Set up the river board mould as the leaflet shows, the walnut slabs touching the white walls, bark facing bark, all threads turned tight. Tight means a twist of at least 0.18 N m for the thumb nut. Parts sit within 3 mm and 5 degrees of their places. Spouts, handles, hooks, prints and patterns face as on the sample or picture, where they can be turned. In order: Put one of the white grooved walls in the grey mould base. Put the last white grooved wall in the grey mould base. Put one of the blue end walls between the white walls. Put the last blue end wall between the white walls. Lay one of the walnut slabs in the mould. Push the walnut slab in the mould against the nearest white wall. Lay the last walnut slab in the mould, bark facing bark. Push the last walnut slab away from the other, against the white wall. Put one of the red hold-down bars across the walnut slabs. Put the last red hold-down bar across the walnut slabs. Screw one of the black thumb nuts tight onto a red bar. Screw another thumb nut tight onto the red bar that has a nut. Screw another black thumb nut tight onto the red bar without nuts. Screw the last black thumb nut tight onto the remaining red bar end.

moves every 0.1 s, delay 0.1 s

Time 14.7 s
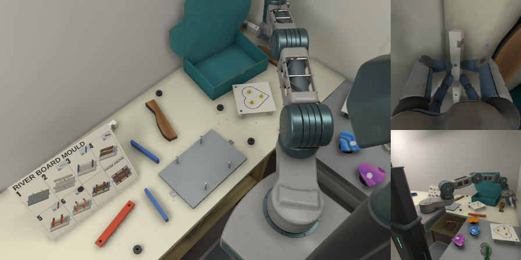C556 R584755539517591537402520497028t500476655i525500656m500523655r479500654e571680445

R499497497
R498489495
R497479495
R497475494
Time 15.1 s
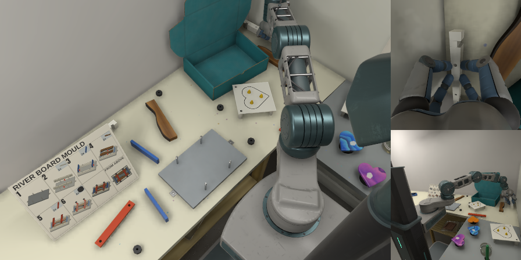C556 R584752538517591537402520497028t500477655i525500656m500523655r479500654e571677444

R497479495t500523487i463499475m501467477r529499482e502485494
R499486496i462499474m501466476r529499481
Rt500525486i461499472m501464475r531499480
Ri461499472m501464474r531499480
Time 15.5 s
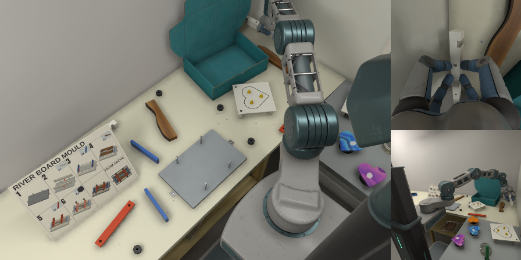C556 R583744536517591537402520497028t500476655i525500656m500523655r479500654e572670442

Ri461499472m501464474r531499480
R500499500i461499472m501464474r531499480
R500497500i461499472m501464474r531499480
R501490498500499501500i461499472m501464474r531499480
R504484493500499502500i461499471m501464474r531498480
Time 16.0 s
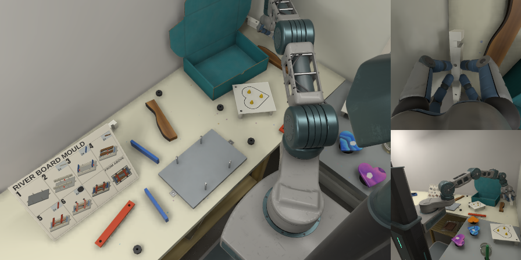C556 R583744536517591537402520497028t500477655i525500656m500523655r479500654e572670442

R511483479500502504500i460498471m501464474r531498480
R517486465500505506500i460498472m501464474r531498481
R517489454500505507500i461498472m501464474r531498481
R512491450500503507500i460498472m502464474r531498481
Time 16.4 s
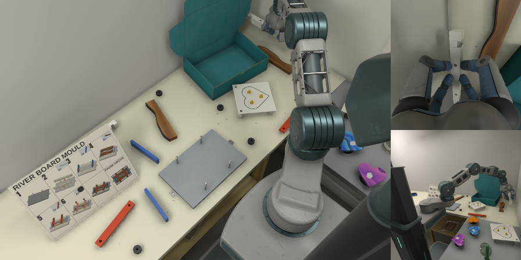C556 R587738528514592536401515499028t500477655i525500656m500523655r479500654e579657435

R500489450499497504500i460498471m502464474r531498481
R490484451497491502500i460498471m502464474r531498481
R481481453497487500500i460498471m502464474r530498481
R477480455497486499500i460498471m502464474r530498481
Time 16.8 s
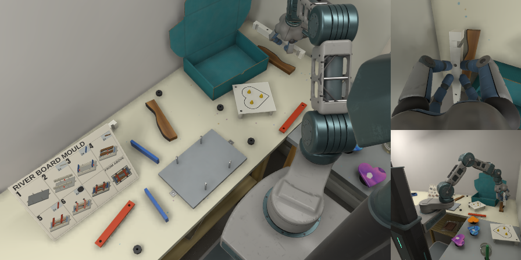C556 R589733507507593536400509496028t500477655i525500656m500523655r479500654e586640419

R473482458498485499500i460498471m502464474r530498481e501479463
R469484460498483499500i460498471m502464474r530498481e501483465
R466487461498483499500i460498471m502464474r530498481
R462491462498482498500i460498471m502464474r530498482
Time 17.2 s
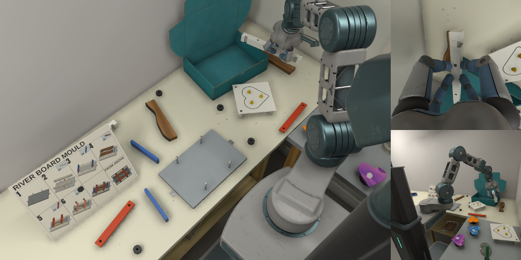C556 R580727490502594535403510477028t500477655i525500656m500523655r479500654e587630403

R460496464498482498500i460498471m502464474r530498482
R460500465499482499500i460498471m502464474r530497482
R458503466499482499500i460498470m502464474r530497482
R457506468500482499500i460498470m502464474r530497482
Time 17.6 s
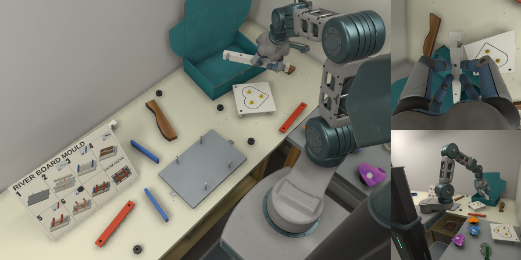C556 R565724474496594533412512453028t500477655i525500656m500523655r479500654e585626391

R457508470500483499500i460498470m502464474r530497482
R457509471500483499500i460497470m502464474r530497482
R456508472500484500500i459497470m502464474r529497482
R454507475501484500500i459497470m502464474r529497482
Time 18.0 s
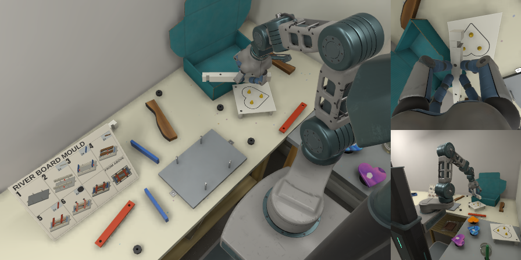C556 R547727459490594531428514432028t500477655i525500656m500523655r479500654e581624386

R452505478501485500500i459497470m502464474r529497482
R450503481501485501500i459497470m502464474r529497483
R449501485501486501500i459497470m502464474r529497483
R449500488502487501500i459497469m502464474r529497483
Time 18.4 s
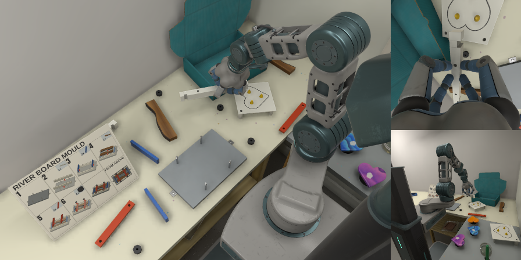C556 R524730447482594529448516416028t500477655i525500656m500523655r479500654e575624386

R448500492502487501500i459497469m502464474r529497483
R448501495502487501500i459497469m502464474r529497483
R448502496502487502500i459497469m502464474r529497483e473508511
R450504495502488502500i459497469m503464474r529497483e473509510
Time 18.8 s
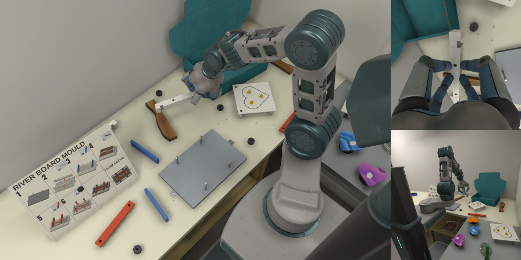C556 R502730443476593528465518408028t500477655i525500656m500523655r479500654e563626390

R458504496502491502500i459497469m503464474r529497483e476508508
R466505498502493502500i459497469m503464474r528497483
R479504499501496502500i459497468m503464474r528497483
R490503500i459497468m503464474r528496483
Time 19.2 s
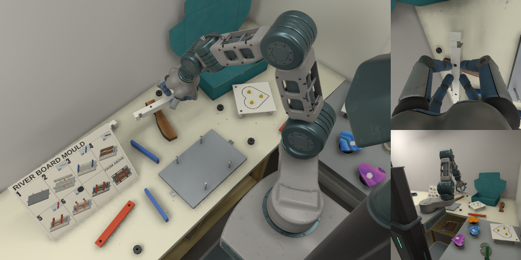C556 R483732440470592526478520405028t500477655i525500656m500523655r479500654e552629393

R497501500500499501500i459497468m503464474r528496483
Ri459497468m503464474r528496483
Ri459497468m503464474r528496483
Ri458497468m503464474r528496484
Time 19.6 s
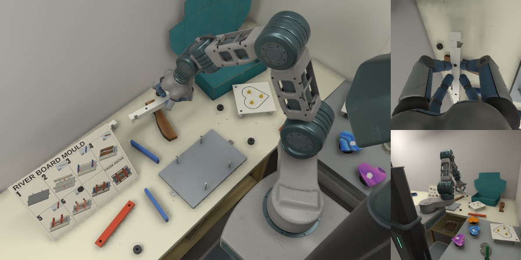C556 R480733440469591526480520404028t500477655i525500656m500523655r479500654e550630394

Ri458497468m503464474r528496484 B499500499
Ri458497468m503464474r528496484 B491500495
Rt501525485i458497468m503464474r528496484 B476500487
Ri458497467m503464474r528496484 B462501477
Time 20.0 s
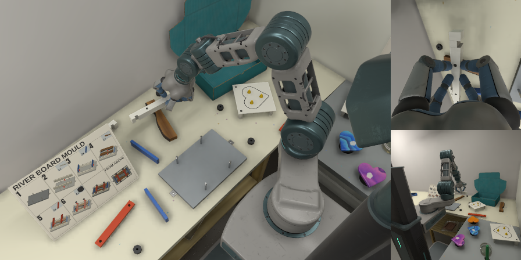C556 R481734440469591526479520404028t500477655i524500656m500523655r479500654e551630393

Ri458497467m503464474r528496484 B453501471
R501499501i458497467m503464474r527496484 B450502471
Ri458497467m503464474r527496484 B453501474
Rt501525486i458497467m503464474r527496484 B464501481
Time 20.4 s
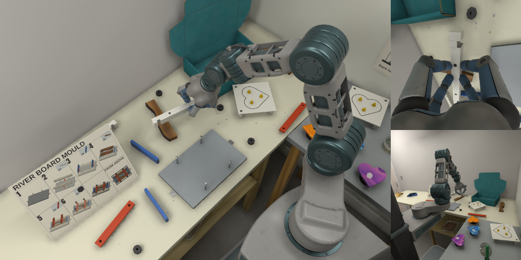C556 R504733433471591528472520406027t500477655i524500656m500523655r479500654e570630381

R498500500i458496467m503464474r527496485 B479500490
Ri458496467m503464474r527496485
Ri458496467m503464474r527496485
R500500500i458496467m503464474r527496485
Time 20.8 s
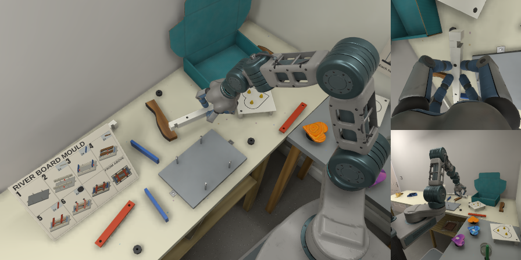C556 R516733428472591529468520407027t500477655i524500656m500523655r479500654e579630374

Ri458496467m503464474r527496485
Ri458496466m503464474r527495485
Rt501525486i458496466m503464474r527495485
Rt501525486i458496466m503465474r527495485
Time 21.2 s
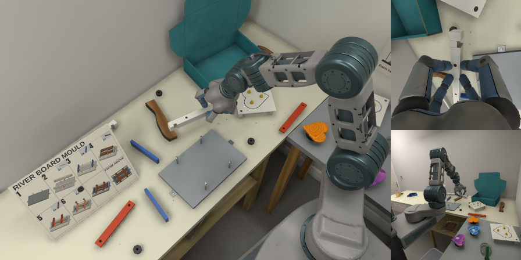C556 R515733428472591529468520407027t500477655i524500656m500523655r479500654e579630374

Rt501524486i458496466m503465474r527495485
Rt501524486i458496466m503465474r527495485
Ri458496466m503465474r526495485
R500499499i458496466m503465474r526495485
R495500491499497500500i458496466m503465474r526495485
R490500482497494499500i457496466m503465474r526495485
R483500471496490498500i457496466m503465475r526495486
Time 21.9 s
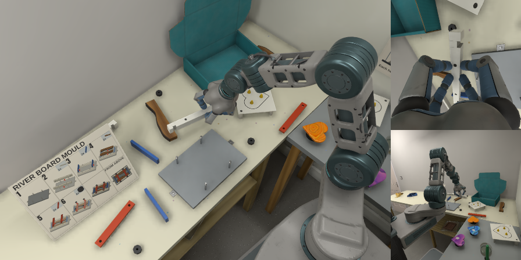C556 R515733427471592528470520407028t500476655i524500656m500523655r479500654e579630374

R479501464496486497500i457496466m503465475r526495486
R478503461495485497500i457496466m503465475r526495486
R479506464495486498500t501524487i457496466m503465475r526495486
R485509475496490500500t501524487i457496466m503465475r526495486
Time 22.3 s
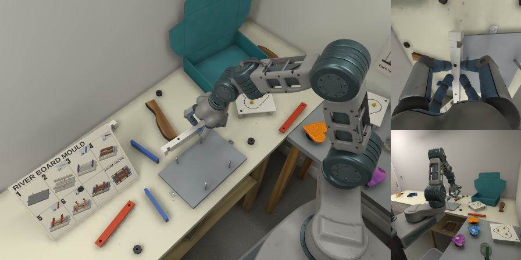C556 R506735410471594516491514401028t500476655i524500656m500523655r479500654e575629371

R493512487498495500500t501524487i457496466m503465475r526495486
R498508496499498500500i457496466m503465475r526495486
Ri457496465m503465474r526495486
Ri457496465m504465474r526494486
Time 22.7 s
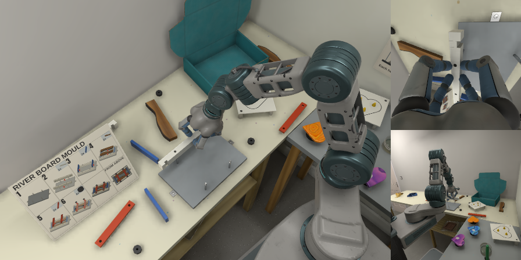C556 R503739405471595511498511401028t500476655i524500656m500523655r479500654e571631372

Rt501524486i457496465m504465475r526494486
Rt501524486i457496465m504465475r525494486
R501500500499500501500t501524486i457496465m504465475r525494486
R503501500498499501500t501524487i457496465m504465475r525494487
R503502500t501524487i457495465m504465475r525494487
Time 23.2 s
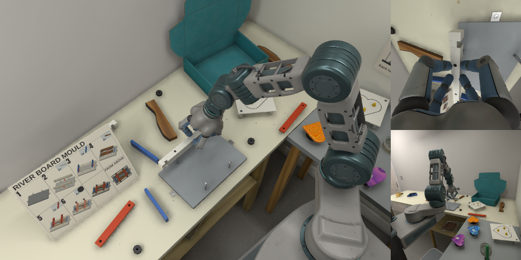C556 R503739405470595511498511401028t500476655i524500656m500523655r479500654e572631372

R501504500499500500500t501524487i457495465m504465475r525494487
R500505499t501524487i457495465m504465475r525494487
R500505500t501524487i457495465m504465475r525494487
R500504500t501524487i457495465m504465475r525494487
